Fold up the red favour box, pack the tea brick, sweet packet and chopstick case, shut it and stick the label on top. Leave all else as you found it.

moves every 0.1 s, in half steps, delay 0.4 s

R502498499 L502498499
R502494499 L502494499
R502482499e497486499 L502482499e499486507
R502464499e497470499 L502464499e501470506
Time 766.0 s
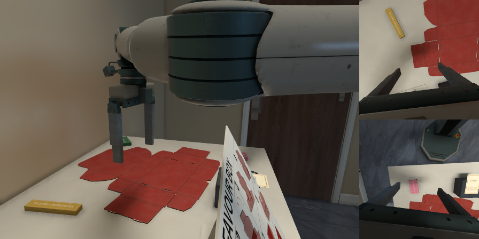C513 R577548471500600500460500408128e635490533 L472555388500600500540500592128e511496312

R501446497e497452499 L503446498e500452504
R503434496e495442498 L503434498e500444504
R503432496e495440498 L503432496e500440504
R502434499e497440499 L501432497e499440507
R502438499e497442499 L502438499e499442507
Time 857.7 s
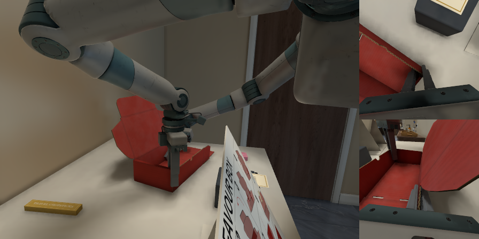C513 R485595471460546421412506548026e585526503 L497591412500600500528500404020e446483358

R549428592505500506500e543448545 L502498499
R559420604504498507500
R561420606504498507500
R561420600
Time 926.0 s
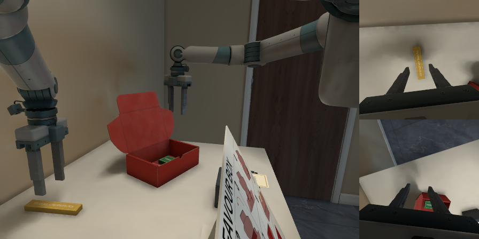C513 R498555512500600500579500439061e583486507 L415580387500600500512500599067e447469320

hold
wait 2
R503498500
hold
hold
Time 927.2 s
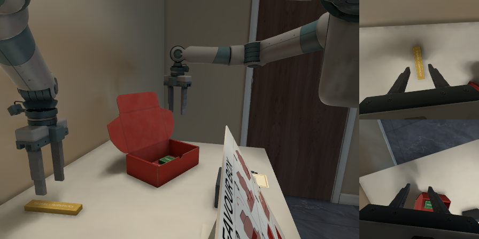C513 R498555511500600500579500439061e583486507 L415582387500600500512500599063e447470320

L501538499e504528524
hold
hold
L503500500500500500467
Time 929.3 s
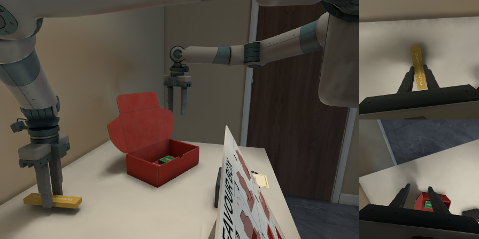C513 R497555511500600500579500439061e583486506 L416591387500600500512500599032e447476322

L540480512500524500500
L578466522500546500500e499470501
L610452535501566501500e497458508
L624450541501574501500
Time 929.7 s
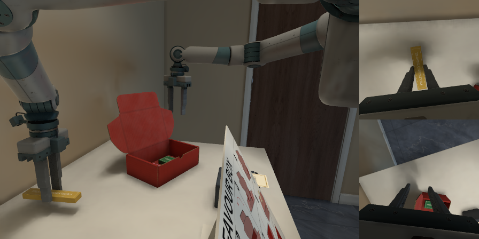C513 R497555511500600500579500439061e583486506 L415588387500600500512500599032e447474321

L625450548500578500500
L624454552499578499500
Re493502496 L621456558499578499500e502474554
L620458565499576499500e505476565
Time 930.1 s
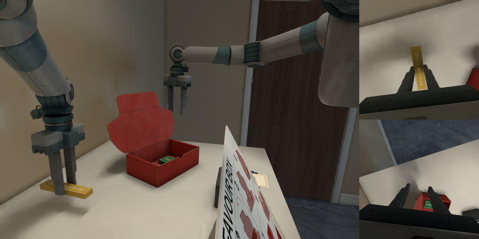C513 R497555511500600500579500439061e583486506 L426583390500600500534500594032e447470321

L615462572500576500500e508478576
L614466576500576500500e512482589
L607470583500576500500
L603474587500578500500
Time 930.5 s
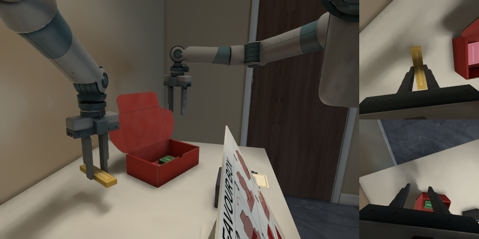C513 R497555511500600500579500439061e583486506 L445576399500600500570500572032e447465324

L595480591500576500500
L591486595501576499500e530502608
L584492600501576499500
L578496602501576499500
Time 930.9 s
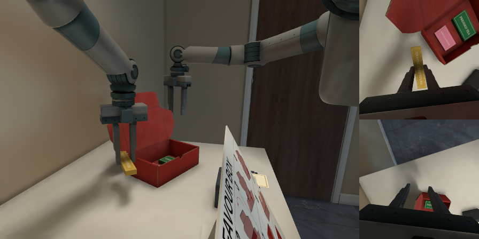C513 R498555511500600500579500439061e583486506 L462571411499600500593501537032e448461337

L574502604500576500500
L568510604500576500500
L563516604500578500500e553532605
Re493498496 L554526598500574500500e554538598
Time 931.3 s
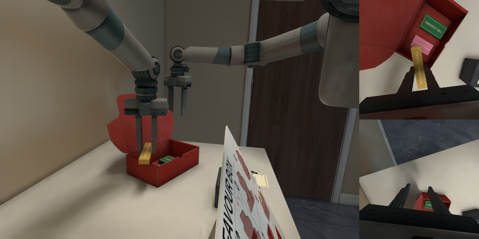C513 R498555512500600500579500439061e583486506 L476570426500600500600500496032e453460353

L540546572503556500500e547548580
L525570545503534500500
L511586517503516500500
L503588503
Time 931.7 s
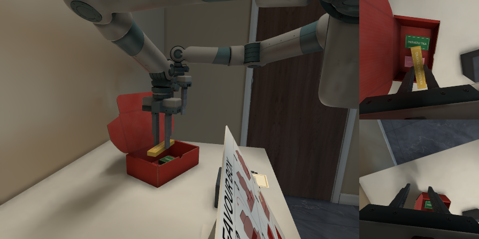C513 R498555512500600500579500439061e583486507 L486571442500600499590500456032e460464370

L500576497
L500562497
L500538497
L501518499501500501518
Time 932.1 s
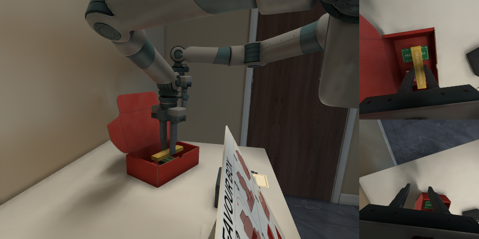C513 R498555512500600500579500439061e583486507 L491582451500600500579499439032e466472380

hold
hold
L500500497500500500500
L500498497
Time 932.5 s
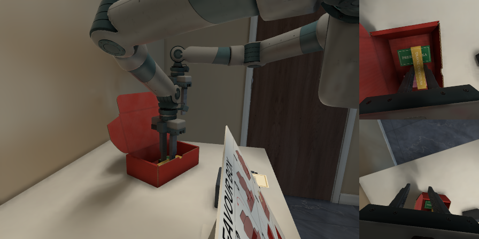C513 R498555512500600500579500439061e583486507 L490591451500600500579500439032e467480381

hold
hold
hold
hold
hold
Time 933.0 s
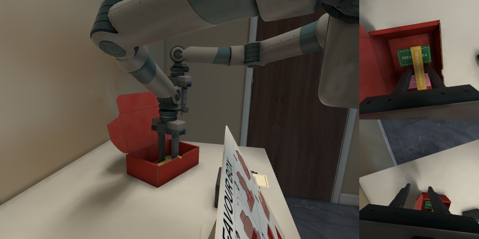C513 R498555512500600500579500439061e583486507 L490592450500600500579500439050e468481381

L500496497
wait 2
R503498497 L500468497e497480500
L499436496e493454499
L494402491
L486390480
L462408453500496500500
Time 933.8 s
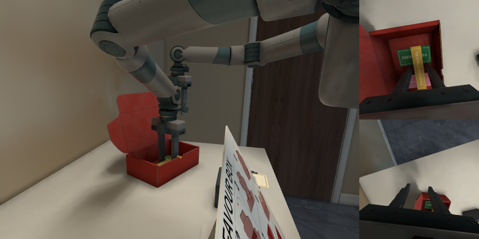C513 R498555512500600500579500439061e583486507 L490592450500600500579500439050e468480381

L434432425500494500504
Re493504496 L414450405500492500500e446460402
L403454396499492499504e447462392
L403448399499492499500e453458389
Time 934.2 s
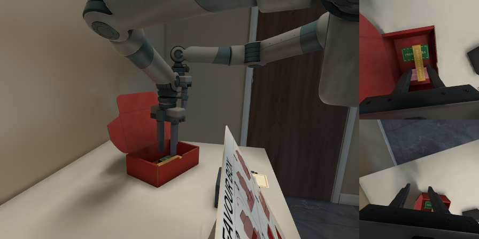C513 R498555512500600500579500439061e583486507 L489578449500600500579500439050e465471379

L403440402499492499503e460460394
L402432412500490500500
L397428424499488501500
L387430448499486501500
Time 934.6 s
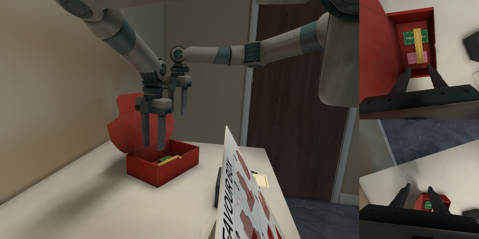C513 R498555512500600500579500439061e583486507 L476570435500600501581500442057e457463364

L379436474499486501500
R501498499 L373458507500486500500e500500503
L378478533500486500500e507516535
L412494536
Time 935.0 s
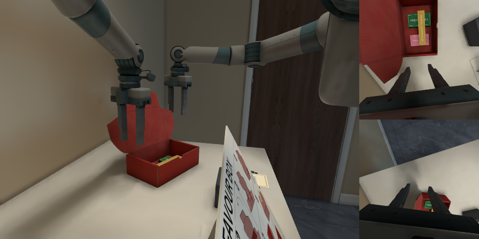C513 R498555512500600500579500439061e583486507 L460560422500600501584500446060e451456347

hold
hold
hold
hold
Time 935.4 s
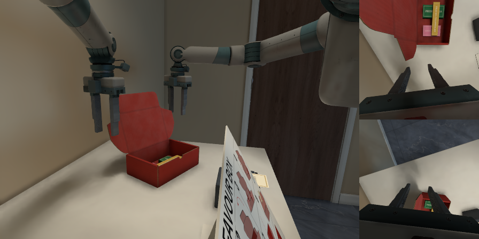C513 R498555511500600500579500439061e583486507 L441553423501600500588500453060e450455342

L501498499
R499498496 L501500504500502500500
R487498479 L508502526500510500500
R472498460 L517504548500520500500
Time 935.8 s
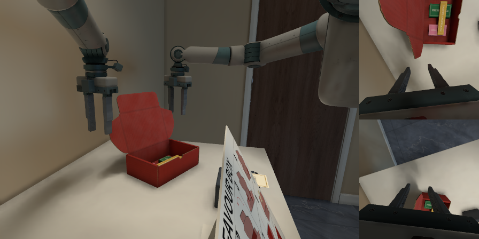C513 R498555512500600500579500439061e583486507 L437553425500600500589500454060e451456345

R461498443 L522506565500530500500
R461498440500502500464 L526506570500532500465
R482496445 L531500543500524500500e517508548
R509492455500500500460 L535494510501514501460
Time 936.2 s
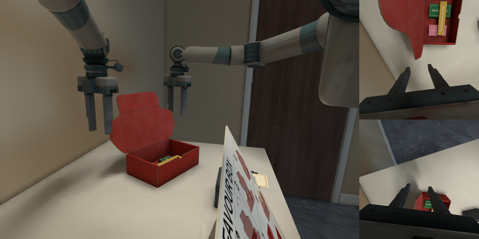C513 R497555510500600500579500439061e583486506 L437554427500600500588500452060e451456346

R524490465500500500474 L535492488501506501472
R530492471 L531492478
R524496476 L527496479
R521498479500504500500 L524498482500496500500
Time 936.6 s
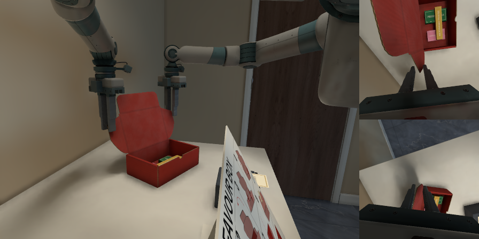C513 R491555502500600500578500438017e577487503 L441555436501600500579499439019e454459356

R521496479500518503500 L526496483501482501500
R523498478501534504500 L528496483501464501500
R523498475501550504500 L531498483503450503500e499488490
R523498472501556504500 L533498485503444503500e500488494
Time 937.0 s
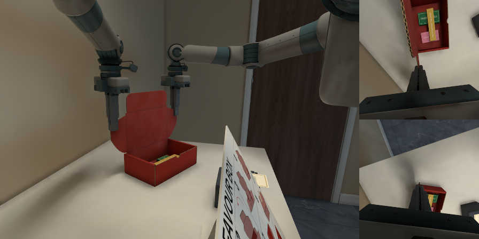C513 R496554498500600500578500438002e580487505 L445554433500600500579500438002e453457353

R520500472500560506500e513510504 L533500488504442501500e500486497
R519500470500560506500 L533500490504440501500
R516500470500560506500 L534500492504440501500
R514500469500560506500 L534500492504440501500
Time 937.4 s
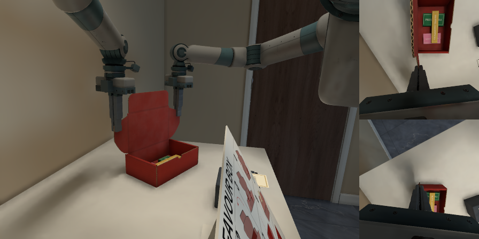C513 R499554495499600502566502425002e584489506 L449554431498600501589502454002e452455351

R512500466500560506500 L534500495506440500500
R509500466499560507500 L534500497506440500500e504492510
R507502468499560507500 L533500499506440500500
R505502468499560507500 L533502502506440500500
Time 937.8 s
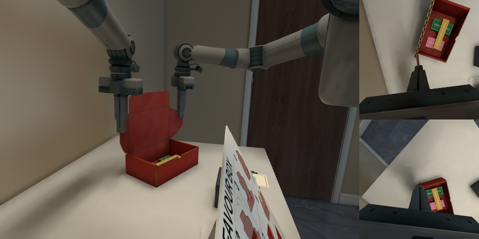C513 R502554491496600503539504408002e587490507 L454554429496600503599505484002e452452349

R503502466499560507500 L534502503506440500500
R502502467499560507500 L532502504508440500500
R499502467499560507500 L532502507508440500500
R497502469497560508500 L531502509508440500500e507500521
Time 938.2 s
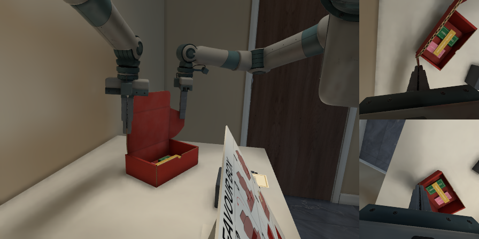C513 R503555486494600505507505400002e589493507 L458555429494600505599505516002e452450349

R496502470497560508500 L528502512507440499500e508496523
R493502470497558508500 L527502513509440497500
R492502472497558508500 L525502514509440497500
R493504473500556511500e490520487 L524504513510444501500
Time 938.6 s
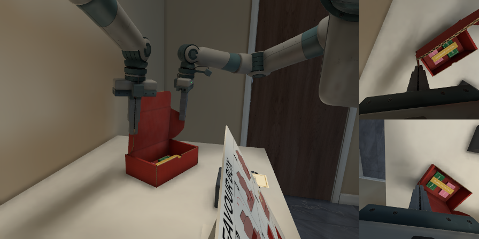C513 R503555481492599507475504403002e589497506 L463555430492599506588504547002e453450350

R504512473507542521500 L527512502517458511500
R516522473518524530500 L530522488524476524500
R529530472525510537500 L531530478529490533500
R533534473531502540500 L533534473531496537500
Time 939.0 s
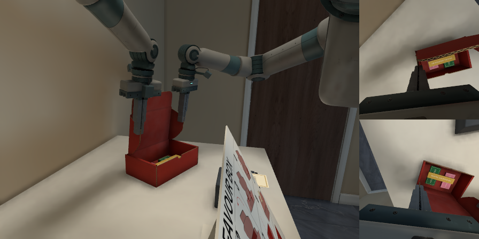C513 R502556477490599508446501416002e587500504 L467556432490599508569501573002e454449353

R533538476531500540500 L531538475532498538500
R527542479532500541500 L528540478534498540500e493604504
R523544483534500543500e540546489 L524542482534498540500e496624504
R521544485534502543500e552568479 L521544485534498540500e500648500
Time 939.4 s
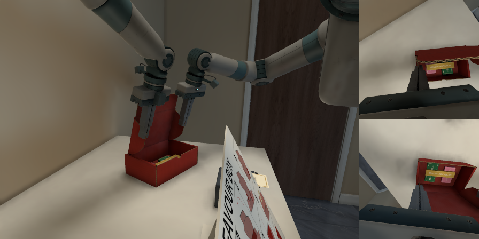C513 R504559473476595519434499424002e591505504 L471559431475595519558499581002e454449355

R518546487532502541500e554572472 L517544486534500540500e510656499
R517544489531500540500e554578466 L516544487532500538500e516656493
R513532490522500531500e538556473 L513530490522498528500e514618492
L509516494514498517500e510572493
